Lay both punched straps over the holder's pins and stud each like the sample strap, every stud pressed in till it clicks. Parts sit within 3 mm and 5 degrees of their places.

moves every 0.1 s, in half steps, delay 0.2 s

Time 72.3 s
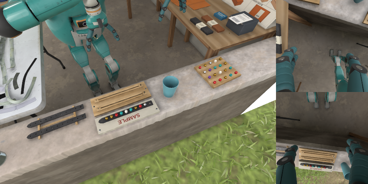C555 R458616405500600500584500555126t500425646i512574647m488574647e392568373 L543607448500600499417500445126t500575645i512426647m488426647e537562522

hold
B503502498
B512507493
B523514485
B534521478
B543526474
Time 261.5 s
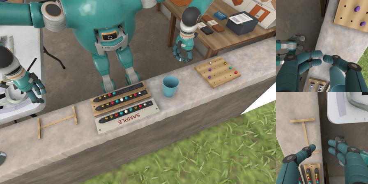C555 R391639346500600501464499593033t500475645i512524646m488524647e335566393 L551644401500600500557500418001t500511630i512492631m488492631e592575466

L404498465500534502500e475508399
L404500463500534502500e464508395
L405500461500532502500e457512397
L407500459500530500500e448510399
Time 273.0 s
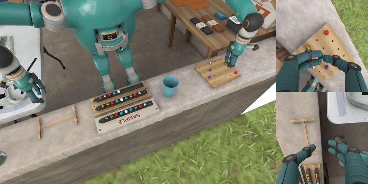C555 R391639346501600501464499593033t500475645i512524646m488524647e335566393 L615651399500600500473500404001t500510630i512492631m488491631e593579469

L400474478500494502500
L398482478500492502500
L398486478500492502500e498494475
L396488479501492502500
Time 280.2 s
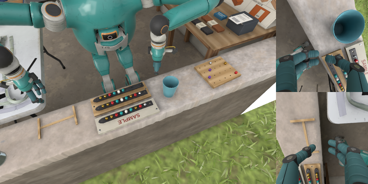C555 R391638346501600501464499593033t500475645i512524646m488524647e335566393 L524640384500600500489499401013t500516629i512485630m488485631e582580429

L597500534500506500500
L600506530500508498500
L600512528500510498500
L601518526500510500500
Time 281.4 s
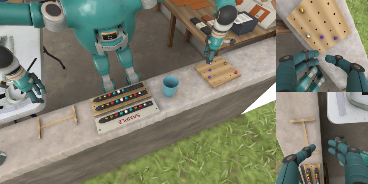C555 R391639346501600501464499593033t500475645i512524646m488524647e335566393 L591645403499600500475500403013t500516629i512485630m488485631e591575476

L585520524500504498500
L573520522
L559522518
L550524514
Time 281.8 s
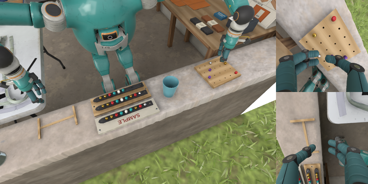C555 R391639346501600501464499593033t500475645i512524646m488524647e335566393 L611649408500600500473500404013t500516629i512485630m488485631e591575479

L535526508498502500500
L521524507
L509518504
L504512501
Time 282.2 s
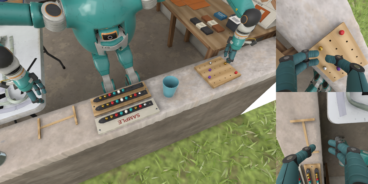C555 R391639346501600501464499593033t500475645i512524646m488524647e335566393 L621654411499600500472500404013t500516629i512485630m488485631e592577478

L500508500
hold
L500500500
hold
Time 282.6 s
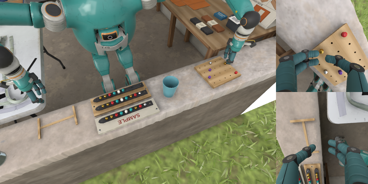C555 R391639346501600501464499593033t500475645i512524646m488524647e335566393 L621657411500600500472500404013t500516629i512485630m488485631e592578477

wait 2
L500508498
L500516498
L502522500
L502524500
L500520500
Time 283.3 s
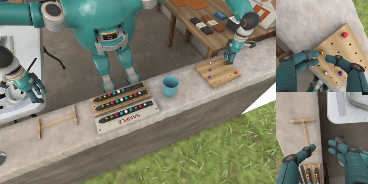C555 R391639346501600501464499593033t500475645i512524646m488524647e335566393 L621659411500600500472500404013t500516629i512485630m488485631e592578477

L500514500t500496500i500504500m500504500
L500508500t500495500i500505500m500505500
L500504500i500505500m500505500
Lt500496500i500505500m500505500
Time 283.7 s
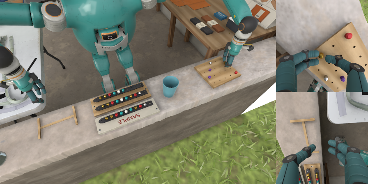C555 R391639346501600501464499593033t500475645i512524646m488524647e335566393 L622663411500600500472500404011t500515629i512486631m488486631e592580476

Lt500497500i500505500m500505500
Lt500496500i500505500m500505500
Lt500500499i500501499m500501499
Lt500499498m500501498
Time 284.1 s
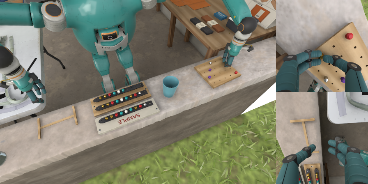C555 R391639346501600501464499593033t500475645i512524646m488524647e335566393 L622663411500600500472500404001t500511630i512492631m488491631e592580476

hold
L500494500t500497499i500503499m500503499
L498484500
L494468499
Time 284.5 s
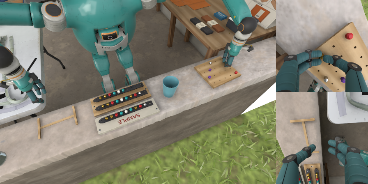C555 R391639346501600501464499593033t500475645i512524646m488524647e335566393 L622663411500600500472500404001t500511629i512492631m488492631e592580476

L486458497
L466452494
L445450489502498500500
L428452485502496500500
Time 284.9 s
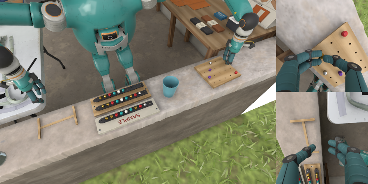C555 R391639346501600501464499593033t500475645i512524646m488524647e335566393 L620657410500600499472499404001t500511630i512492631m488492632e592578477

L414460479500496500500
L409468476500496500500
L405476475500494502500
L404482473500492502500
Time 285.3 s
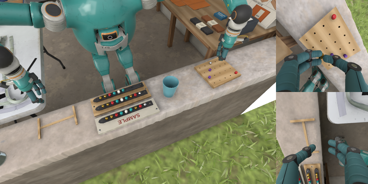C555 R391639346501600501464499593033t500475645i512524646m488524647e335566393 L605647407501600500474500404001t500511630i512492631m488492632e591574480

L404488473501492502500
L402492472501492502500
L402492470500492500500e504508456
L404494471500492500500
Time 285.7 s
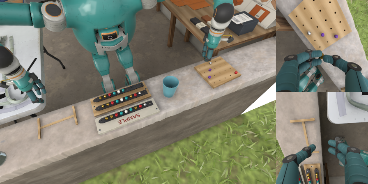C555 R391639346500600501464499593033t500475645i512524646m488524647e335566393 L583642402500600500479500402001t500511630i512492631m488492632e591575476

L402496470500490500500
L402496472500490502500
L404494473500492502500
L402494472500492500500
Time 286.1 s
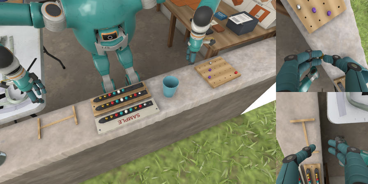C555 R391639346500600501464499593033t500475645i512524646m488524647e335567393 L561641395501600500486500401001t500511630i512492631m488492632e592578464

L404494473500494500500e480512413
L404498471500496502500e472510411
L402504470500496502500e466508410
L403510468
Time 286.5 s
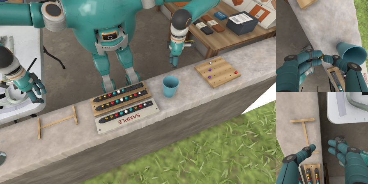C555 R391639346500600501464499593033t500475645i512524646m488524647e335566393 L540640390500600500491500400001t500511630i512492631m488492632e589582446

L407514467500498500500
L407520467
L409524466
L413528467
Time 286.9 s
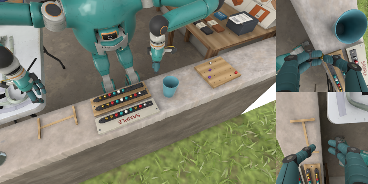C555 R391639346500600501464499593033t500475645i512524646m488524647e335566392 L518641383500600500493500400001t500511630i512492631m488492632e580585425

L417528468
L427528470
L436528474e448512459
L445528479
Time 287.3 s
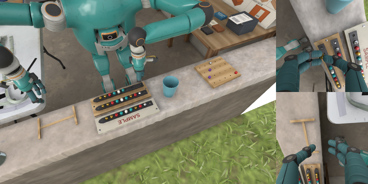C555 R391639346500600501464499593033t500475645i512524646m488524647e335566392 L498647376500600501494501400001t500511630i512492631m488492632e566590408

L457526483
L470526489
L479524493
L490518498
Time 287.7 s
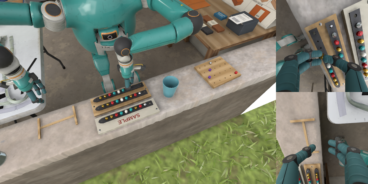C555 R391639346500600501464499593033t500475645i512524646m488524647e335566392 L486653371500600501494501400001t500511630i512492631m488492632e555593400

L499512498
L500506500
hold
L500500500
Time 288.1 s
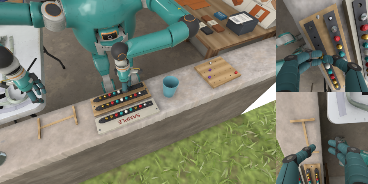C555 R391639346501600501464499593033t500475645i512524646m488524647e335566392 L483658370500600500494500400001t500511630i512492631m488492632e553596399

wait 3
L500502500
L500506498
L500510498
L500510500
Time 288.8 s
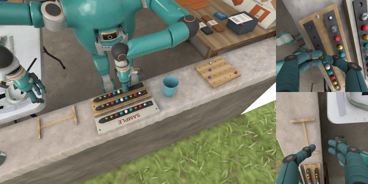C555 R391639346501600501464499593033t500475645i512524646m488524647e335566393 L483658370500600500494500400001t500511630i512492631m488492632e553596399

L500514500
L500516500
L500510500
hold
